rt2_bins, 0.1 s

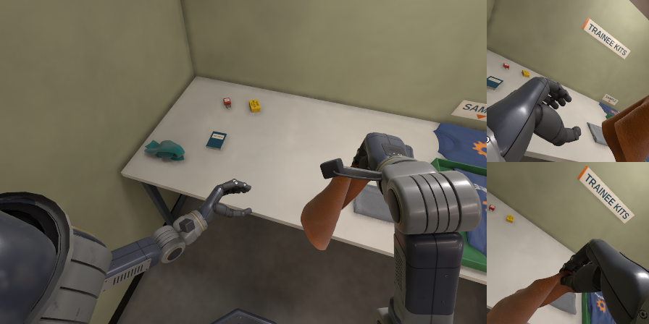R 463 -114 473, 31 2 -95, 95 1 31, 0, tips 12 39 126, 22 52 126, 4 53 126, -12 47 122, -28 49 109. L 423 119 272, 41 -87 -26, -90 -35 -25, 49, tips 14 -15 124, 21 -79 126, 4 -79 125, -13 -79 122, -27 -82 109. Base. Head 18 52. Camera 104 24 873, 58 19 -79, 31 -95 0

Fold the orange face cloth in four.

0 128 127 127 129 129 116 254 128 128 128 128 128 128 128 128 128 128 128 128 128 128 128 128 128 128 128 128 128 124 128 128 128 128 128 128 128 128 128 128 128 128 128 128 128 128 128 128 128 128
